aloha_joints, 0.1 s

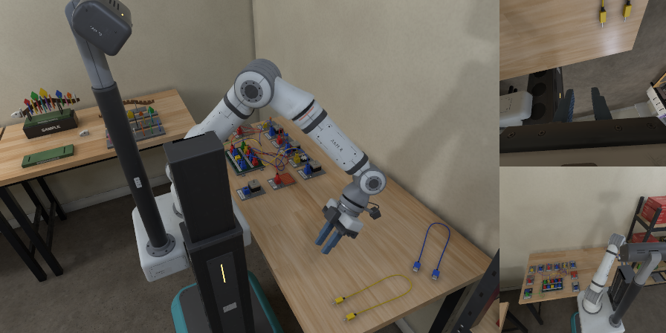R joints 133 35 100 -28 73 158, -328 -267 177, -5 59 -80, -99 8 12, 27. Torso joints 497. Base. Camera -826 101 910, 76 -27 -60, -38 -92 -7
[2.327, 0.615, 1.743, -0.480, 1.279, 2.765, 0.24, 0.497, 0.000, 0.000, 0.000]

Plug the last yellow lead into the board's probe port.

[2.326, 0.613, 1.745, -0.480, 1.279, 2.767, 0.24, 0.497, -0.035, 0.000, 0.000]
